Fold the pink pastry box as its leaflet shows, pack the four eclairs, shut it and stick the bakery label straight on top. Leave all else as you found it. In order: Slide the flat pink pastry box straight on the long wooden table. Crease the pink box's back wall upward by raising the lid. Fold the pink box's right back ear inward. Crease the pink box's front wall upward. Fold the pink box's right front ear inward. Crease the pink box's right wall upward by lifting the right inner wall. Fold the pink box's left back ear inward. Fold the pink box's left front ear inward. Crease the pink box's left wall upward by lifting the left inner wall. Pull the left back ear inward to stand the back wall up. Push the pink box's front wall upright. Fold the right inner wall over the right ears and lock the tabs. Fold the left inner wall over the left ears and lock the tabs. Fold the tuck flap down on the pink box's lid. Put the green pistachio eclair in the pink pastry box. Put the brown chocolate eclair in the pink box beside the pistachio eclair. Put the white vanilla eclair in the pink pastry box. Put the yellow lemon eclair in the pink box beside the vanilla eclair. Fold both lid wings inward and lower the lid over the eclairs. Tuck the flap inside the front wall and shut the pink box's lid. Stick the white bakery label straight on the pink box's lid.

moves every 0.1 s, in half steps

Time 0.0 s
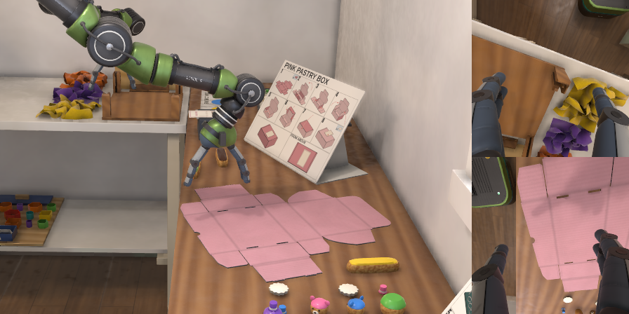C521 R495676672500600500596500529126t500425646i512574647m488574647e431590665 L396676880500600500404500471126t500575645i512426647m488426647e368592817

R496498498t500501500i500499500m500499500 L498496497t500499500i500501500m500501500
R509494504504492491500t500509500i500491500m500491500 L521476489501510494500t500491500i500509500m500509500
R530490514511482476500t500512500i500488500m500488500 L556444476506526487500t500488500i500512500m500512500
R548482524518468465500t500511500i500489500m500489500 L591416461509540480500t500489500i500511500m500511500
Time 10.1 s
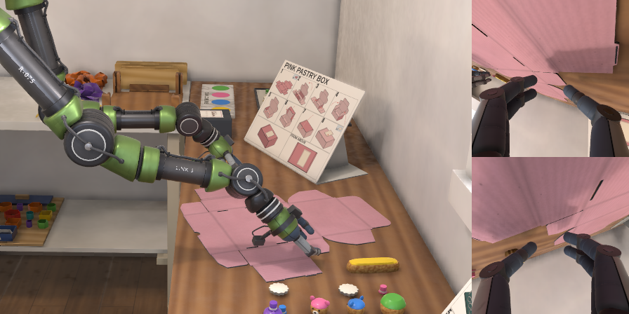C521 R551697632562563546466469589040t500471646i512528647m488528647e428629610 L514697721565564459528531591040t500529645i512472647m488472647e388646715

R497498499
hold
R497500499 L498500501
R497504499 L497504499
R497508499 L497508499
R497510499 L499512498
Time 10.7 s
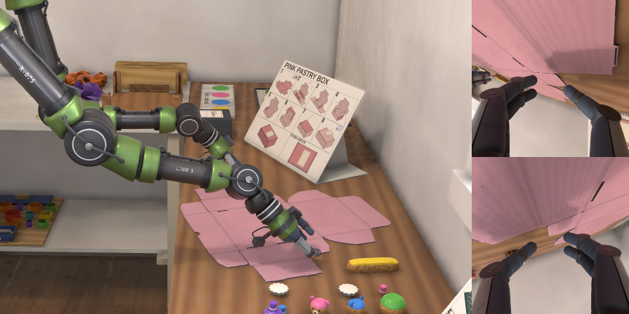C521 R551698632562563546466469589040t500471646i512528647m488528647e429629610 L514698722565564459528531591040t500529645i512472647m488472647e388646715

R499512498 L499512498
R499512498 L499512498
R499512498 L499512498
R496512498 L497512499
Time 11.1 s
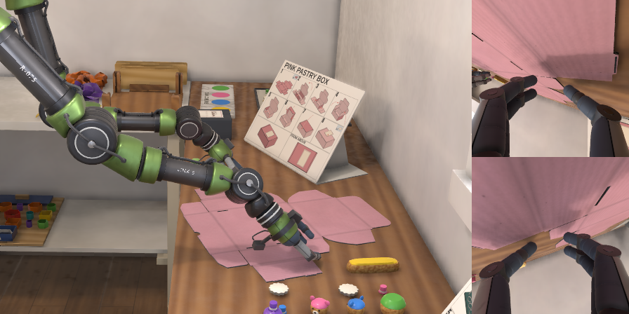C521 R551700632562563546466469589040t500471646i512528647m488528647e430628610 L514700721565564459528531591040t500529645i512472647m488472647e388646715

R496512498 L497512499
R496512498 L497512499
R499510498 L499512498
R497514499 L499512498
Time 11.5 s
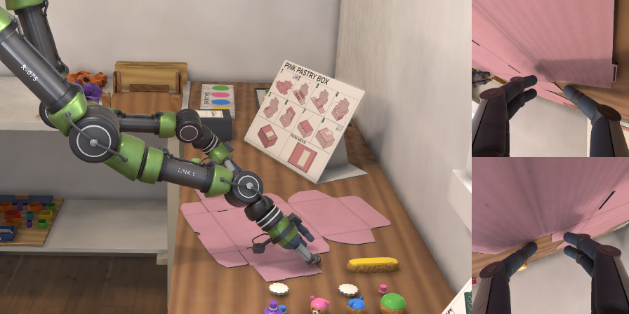C521 R551702632562563546466469589039t500472645i512528647m488528647e431627610 L514702721565564459528531591039t500528645i512472647m488472647e388646715

R497498499 L499498498
hold
Lt500501501
hold
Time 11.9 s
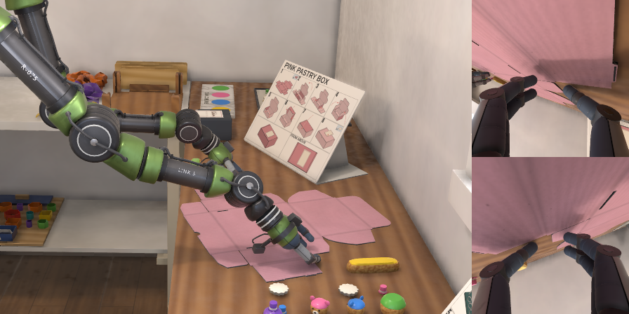C521 R551702632562563546466469589039t500472645i512528647m488528647e431627610 L514702721565564459528531591039t500528645i512472647m488472647e389646715

Lt500502501
Rt500498501
R494498499 L497500499t500502500
R489500498 L491500496499500498500
R482500495 L485500495
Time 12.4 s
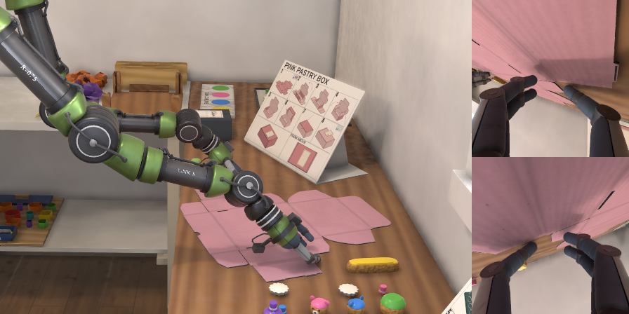C521 R551702632562563546466469589040t500471646i512528647m488528647e431627610 L514702721565564459528531591040t500529646i512472647m488472647e388646715

R477500493 L480500494497500499500
R473502491 L477500493
R455502486t500499500 L473500491
R436500477 L469500489
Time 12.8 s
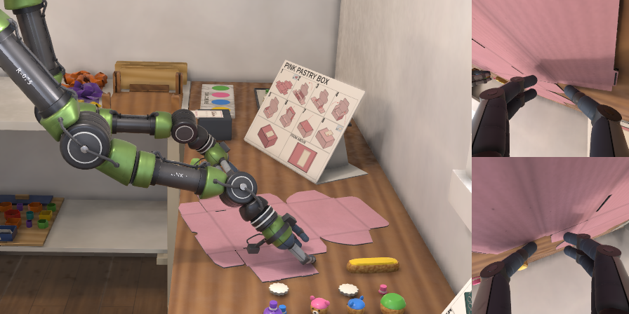C521 R547702631562563546466469589040t500471646i512528647m488528647e425631609 L511702720565563458528531591041t500530646i512472647m488472647e385646715

R420500471 L464500485
R411500469 L461500484
R411500469 L461502484t500500499
R411500469t500498499 L464502485
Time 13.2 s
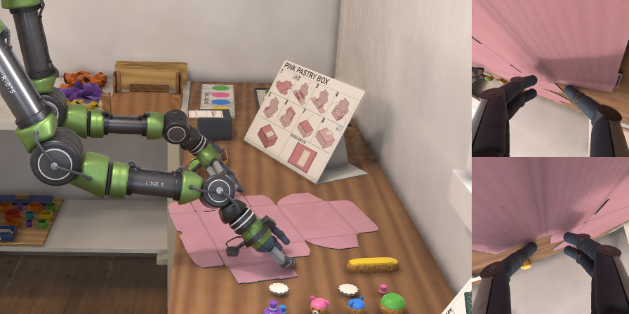C521 R534702626562563546466469589039t500471646i512528647m488528647e410640606 L505702718565563458528531591041t500530646i512472647m488472647e379647714

R413500472 L466500484
R416500473 L466500484
R417500475 L466500484t500500501
R419500474 L466500484
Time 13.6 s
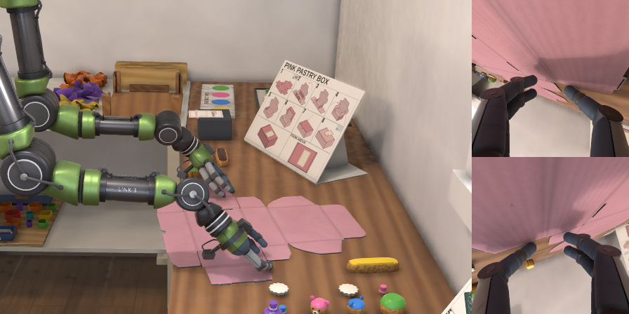C521 R521702622562563546466469589040t500470645i512528647m488528647e396645604 L500702716565563458528531591041t500530645i512472647m488472647e374647713

R420500475t500500501 L469500484
R421500477 L469500484
R424502478 L470500483
R428502480 L470500483
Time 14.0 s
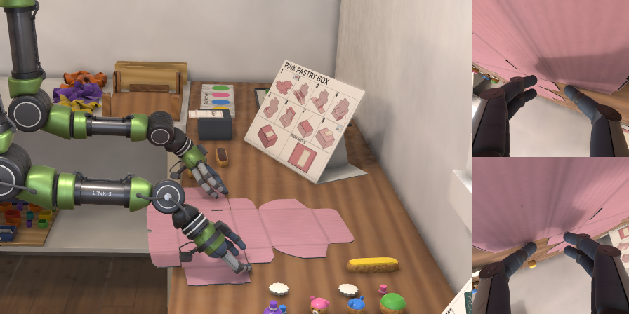C521 R509702619562563546466469589040t500471645i512528647m488528647e383647603 L495702713565563458528531591040t500529646i512472647m488472647e369648712

R430502480 L471500485t500499500
R434502483 L473500484
R437502483 L474500486
R441502486 L477500486
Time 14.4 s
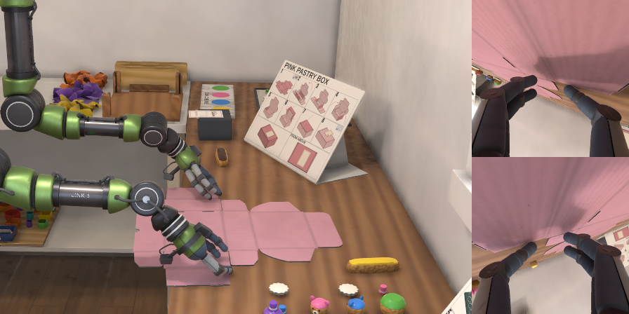C521 R499702616562563546466469589040t500471645i512528647m488528647e373648602 L491702711565563458528531591040t500529646i512472647m488472647e365647712

R448502486 L480500487
R455502489 L484500489
R469500492 L487500491
hold
